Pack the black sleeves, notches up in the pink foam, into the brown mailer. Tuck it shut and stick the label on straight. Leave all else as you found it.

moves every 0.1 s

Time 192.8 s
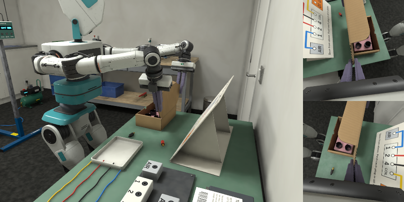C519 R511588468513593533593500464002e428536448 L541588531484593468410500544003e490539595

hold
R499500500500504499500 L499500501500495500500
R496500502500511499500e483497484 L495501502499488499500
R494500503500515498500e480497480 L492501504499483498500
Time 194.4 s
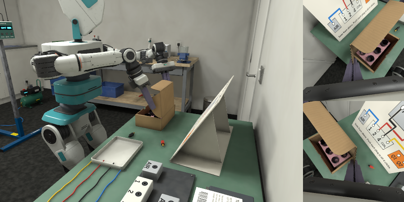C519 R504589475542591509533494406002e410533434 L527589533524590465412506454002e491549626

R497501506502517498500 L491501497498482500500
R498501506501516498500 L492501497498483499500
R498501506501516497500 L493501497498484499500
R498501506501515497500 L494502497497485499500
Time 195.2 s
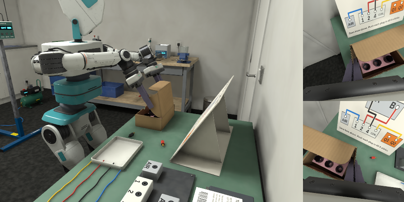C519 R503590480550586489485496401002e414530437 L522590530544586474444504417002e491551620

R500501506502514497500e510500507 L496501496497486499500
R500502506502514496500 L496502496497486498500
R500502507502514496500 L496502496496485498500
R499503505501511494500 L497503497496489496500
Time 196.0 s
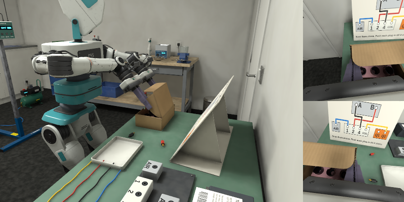C519 R501593484563573473459502409002e418533439 L518593528564573476468497405002e491557616

R496508502496500489500 L496507502496499488500
R496507501496499490500 L496506502497501489500
R496507500495497492500e499507499 L497505502499503490500
R496506499495496493500e498504499 L498505502500504491500
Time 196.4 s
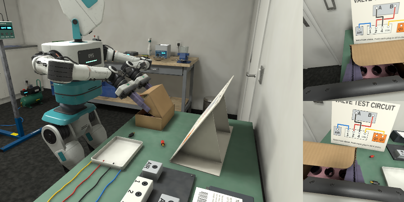C519 R500595484575559470462501408002e418538439 L517596529575559471466498406002e490561619

R497506499495496493500e498508498 L499505501500504491500e502491505
R498505500496497495500 L500504501500503493500e505479502
L500501501
hold
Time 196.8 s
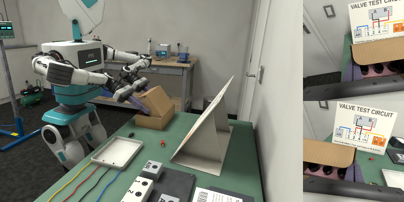C519 R499597484580551469465498406002e417540438 L517598530579551468461501408002e491556621

hold
hold
R500500500500500500500
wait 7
R500500500500500500516
hold
hold
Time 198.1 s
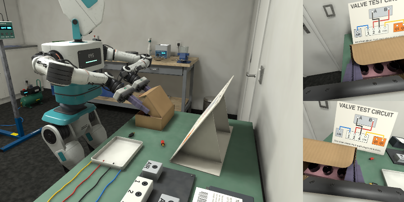C519 R499597484580552469465498406002e417540438 L516598530579552468461501408002e491556621

hold
hold
hold
R497500501501500501500
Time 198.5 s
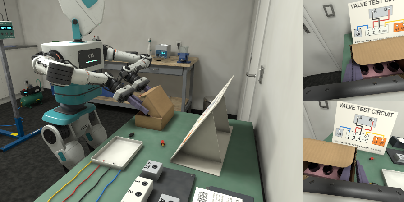C519 R499597484580552469465498406018e417540438 L516598530579552468461501408002e491556621

R484500506503500506500
R473498508505500512500
R474495500506500516500
R478493490506500517540
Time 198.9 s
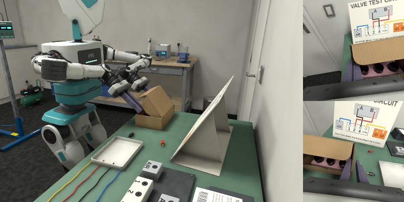C519 R489596485568568474466499406018e414536436 L516598530579552468461501408002e491556621

R481493484506499517540e475480488
R482495485505496516540
R478501493502491512540
R473509500499486509540
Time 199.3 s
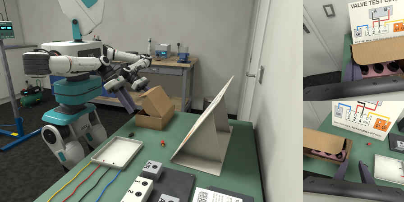C519 R479595480555582484476497403052e402530430 L516598530579552468461501408002e491556621

R472512504497484508521
R475510505497483507500
R481504505497483507500
R488498506497484508500
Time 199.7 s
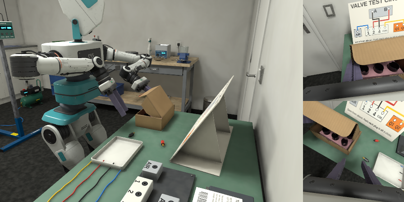C519 R469598482549587493502491400062e393531427 L516598530579552468461501408002e491556621

R496492507497484508500
R504486507497483508500e506486504
R509482507497483508500e511483507
R512479507496483507500
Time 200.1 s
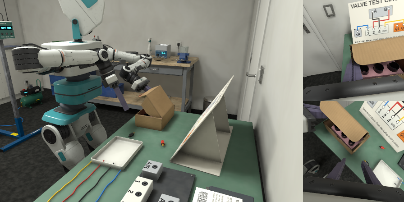C519 R471591486539592500528488405062e396526428 L516598530579552468461501408002e491556621

R513477507496483507500
R513477507497484508500
R513477506497484508500
R514477506497483507500
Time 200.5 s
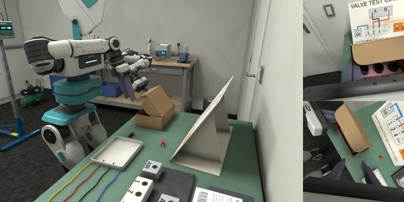C519 R477581488527596503553488416062e404520433 L516598530579552468461501408002e491556621

R514478506496483507500
R513478506496484507500
R513477506497484507500
R513477506497483506500
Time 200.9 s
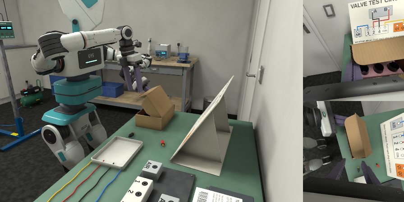C519 R483571491515599504574492433062e414516441 L516598530579552468461501408002e491556621

R513478506496483506500
R514481507496484507500
R518491511497485507500
R522504515498487506500
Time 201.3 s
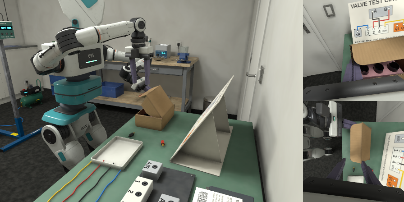C519 R490565496503600502588498453062e425513452 L516598530579552468461501408002e491556621

R525518521498489505500
R526526523499491504500
R519528517500495502500
R510526509500498500500
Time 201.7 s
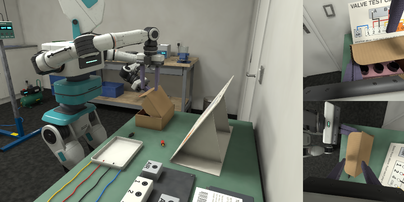C519 R499576504497600501593503463062e436518466 L516598530579552468461502408002e491556621

R504524503
R502521501
R500512500500500500500
R500504500
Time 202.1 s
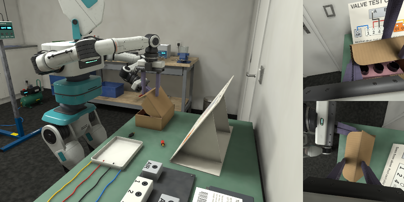C519 R500582504498600501593502463063e437522466 L516598530579552468461501408002e491556621

hold
hold
hold
L500500499500499500516
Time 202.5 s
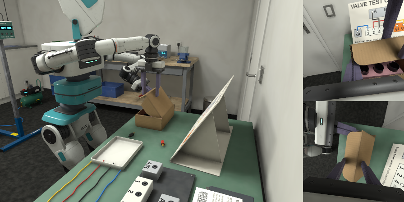C519 R500582504498600501593502464062e437522466 L516598530579552468462501408002e491556621

hold
hold
L500500500
L497500502501500501500
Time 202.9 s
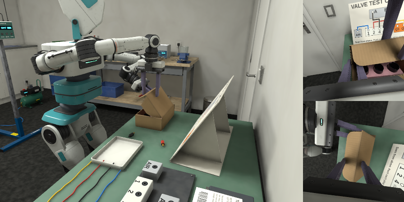C519 R500582504498600501593502464062e437522466 L516597530579552468462501407018e491556620

L486499506503500506500
L477498511505500512500
L481496516506500515500
R499503500500500499500 L490493520506500516500
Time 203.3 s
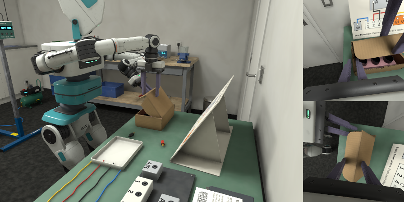C519 R500582504498600501593502464063e437522466 L509596535569567473462501408018e491554622

R498508500498500496500 L499491523506500516500
R498513500497500493500 L506488525506501515500
R498514500497500493500e493498489 L514485530504504510500e492482538
R498514500497500494500 L520482534502508505500
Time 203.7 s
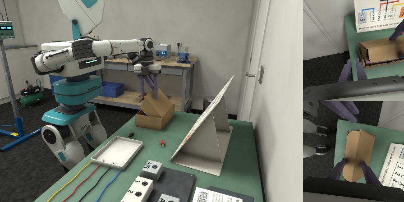C519 R500587504508600497593491464062e435521461 L512590547554580475457501410018e489547635

R499513500498500495497 L523480536501510503500
R500514500498500495496 L522482532501509503500
R500514500498500495509 L514489518500505501500
R499513500498500494500 L505497506
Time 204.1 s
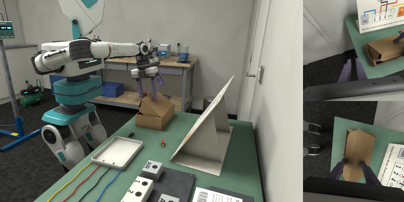C519 R500592505518598493591481464060e433522458 L520584558549582470448500415018e482543652

R499512499498500494500
R500511499498500495500
R501508499
hold
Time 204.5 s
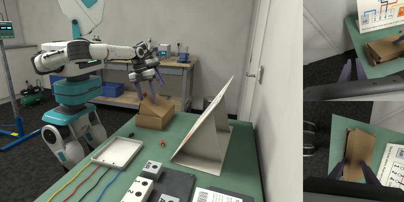C519 R499595505524597491590474465062e432522456 L520584558549582470448500415018e481543652

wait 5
L501501499
hold
hold
R501503499499500500500
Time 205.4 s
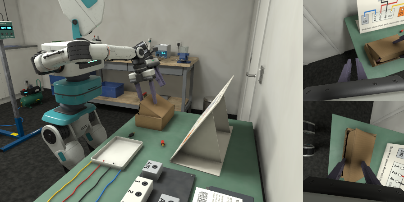C519 R499595505524597491590475465062e432522456 L520584558549582470448500415018e481543652

R501506499499500498500
R501509499499501496500
R500510500499501497500
R499509500499500499511
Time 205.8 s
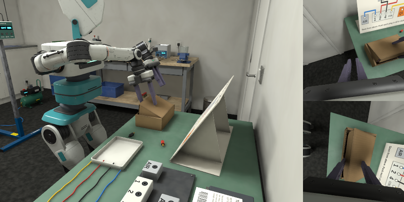C519 R499597505529595489588469465062e431523456 L520584558549582470448500415018e481543652

R498508501
R496506501500500501523
R495504502
R494502502500500500511
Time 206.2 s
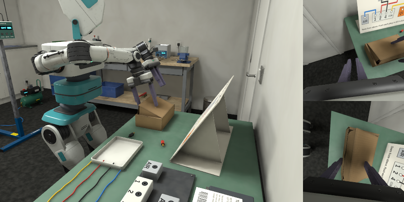C519 R498599505529595488588469465086e432523455 L520584558549582470448500415018e481543652

R493503503
R495503502
R494507502
R494512502
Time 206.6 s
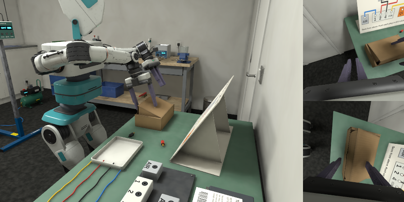C519 R496601506530595488588468465097e431524455 L520584558549582470448500415018e481543652

R495515502501500502500
R497515502
R498513501
R499511501
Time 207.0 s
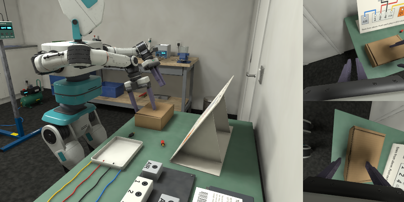C519 R495606507529595489588469465096e432526455 L520584558549582470448500415018e481543652

hold
hold
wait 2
R499501501
R499486500
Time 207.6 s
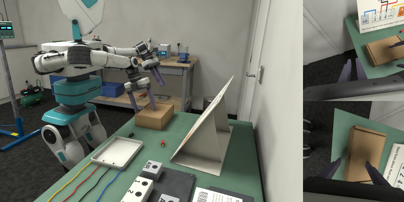C519 R495607507529595488588469465096e432527455 L520584558549582470448500415018e481543652

R500469500501500501460
R505468496502504498460
R510479492504509495460e492489494
R514488489506512492500
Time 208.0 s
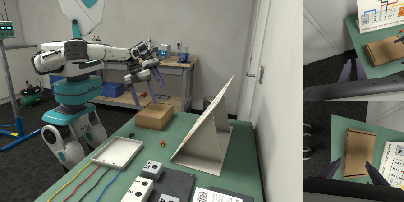C519 R496595505531594490585467458086e429521453 L520584558549582470448500415018e481543652

R516493488507513491460
R516496487508514491466
R516496486508514491500
R514496485507513490500
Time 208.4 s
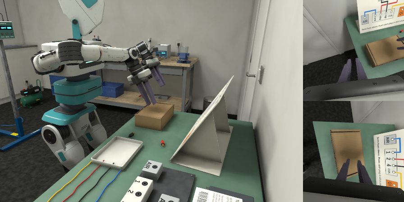C519 R504593499542590493569463438030e425523448 L520584558549582470448500415018e481543652

R513496483507513490500
R511496481508514492500
R509496479509514493500
R507496476510513493500
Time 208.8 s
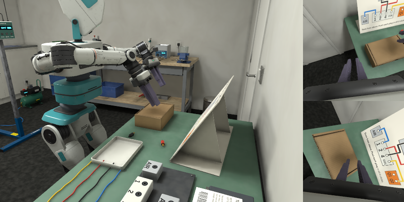C519 R508591491552585494549464421030e420526443 L520584558549582470448500415018e481543652

R505497474511513494500
R504497473511513494500
R502497471511512494500
R501497470512512494500
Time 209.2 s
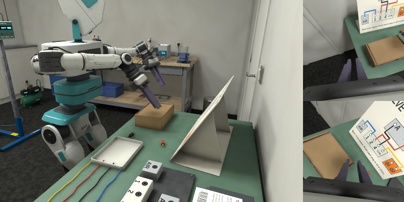C519 R510590479559581497529475408030e411530435 L520584558549582470448500415018e481543652

R501497469512513495500
R501498469511513495500e478505488
R501497469511513494500
R501497468511513494500
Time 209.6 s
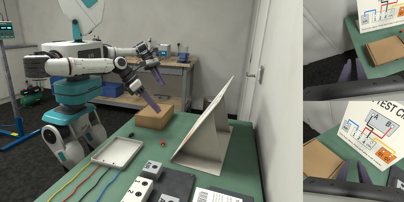C519 R511588465565576499509491401030e401533429 L520584558549582470448500415018e481543652

R501497468511513495500
R501497468512513495500
R500497468512512494500
R500498468511512494500
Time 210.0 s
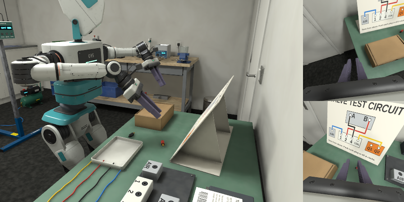C519 R511587451571570499489509401030e392537426 L520584558549582470448500415018e481543652

R501497468511513494500
R501497468511513495500
R501496468511513495500e486501497
R500497468511513494500
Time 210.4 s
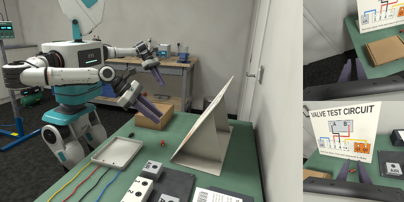C519 R511586437576565496472528408030e386539424 L520584558549582470448500415018e481543652

R500497468511513494500
R500498468512513495500
R500497467512513495500
R500497467511513494500
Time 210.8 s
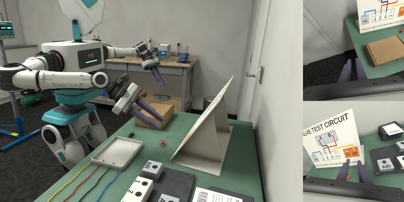C519 R511585422580560492458546422030e382541423 L520584558549582470448500415018e481543652

R500497467511513494500
R500497467511513494500
R500497468511513494500
R499498468511513495500
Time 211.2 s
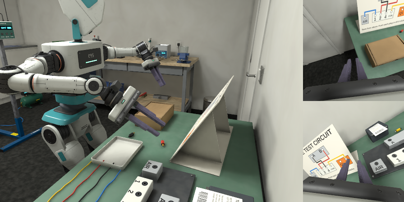C519 R511583408583554485449563441030e380543423 L520584558549582470448500415018e481543652

R497498467512513495500
R495499467512513494500e498499499
R493501467511512494500
R491500467511512495500
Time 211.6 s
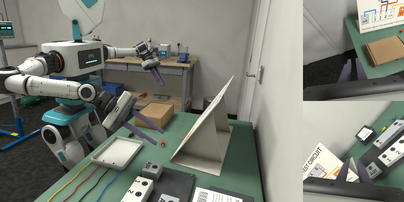C519 R509583393584550479446576464030e379544423 L520584558549582470448500415018e481544652

R489502467512512495500
R487503467513512494500
R486503467513512494500
R484504467512512495500
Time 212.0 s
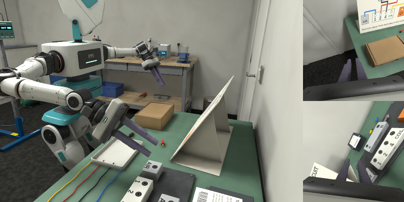C519 R504584379584548473448585490030e377546423 L520584558549582470448500415018e481543652

R484504466512512495500
R483505466512512495500
R484505469511511495500
R490503481507507497500
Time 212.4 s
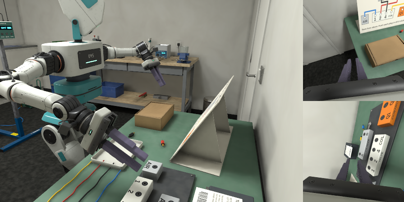C519 R496586364582547467456588515030e376547423 L520584558549582470448500415018e481543652

hold
hold
R501500501500500500500
hold
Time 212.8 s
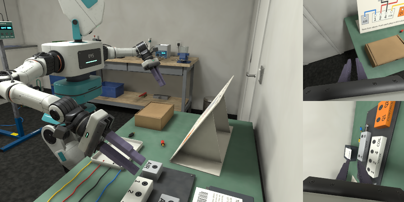C519 R496586363582547467457588518030e376547423 L520584558549582470448500415018e481543652

B501500500
R500500500 B509500500
B524500500
B539500500
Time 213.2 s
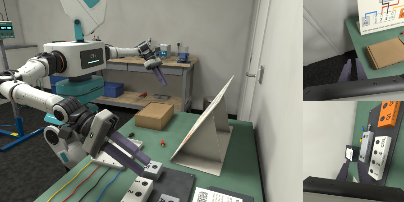C519 R501585360582547466457588518030e380547421 L526584556550581470448500415018e486543650

B548500500
B550500500
B545500499
B534500499
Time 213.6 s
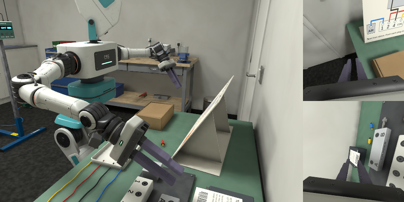C519 R521587352582547466456588518030e399547413 L546584548549582470448500415018e505543643

B517500500
L498498501500500500500
hold
hold
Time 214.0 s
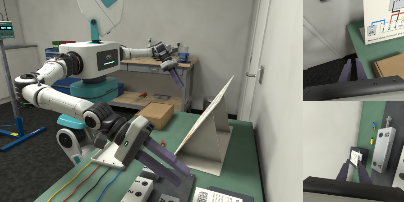C519 R523586352582547466457588518030e403547412 L547584547549582470448500415018e509543641

hold
hold
hold
R504511500
